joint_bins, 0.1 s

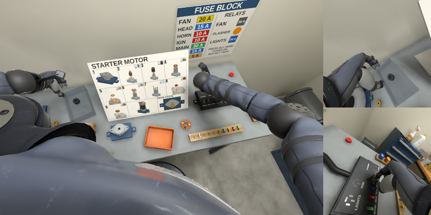R joints 62 3 -101 57 37 -94 133, 580 -93 49, 7 -11 -99, 42 -90 13, 0, tips 14 41 123, 17 53 125, 7 45 62, -10 43 56, -22 42 51. L joints 70 115 -112 120 24 -37 88, 276 573 160, 0 0 -100, -75 -66 0, 44, tips 15 -17 124, 23 -77 125, 6 -76 125, -10 -40 66, -21 -39 60. Torso joints 858. Base. Head 23 63. Camera 106 25 710, 42 18 -89, 39 -92 0

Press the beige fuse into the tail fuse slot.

127 127 127 127 127 128 129 0 128 128 128 128 128 128 128 128 128 128 128 128 128 128 128 128 128 128 128 128 128 128 118 128 128 128 128 128 128 128 128 128 128 128 128 128 128 128 128 128 128 128 128 128
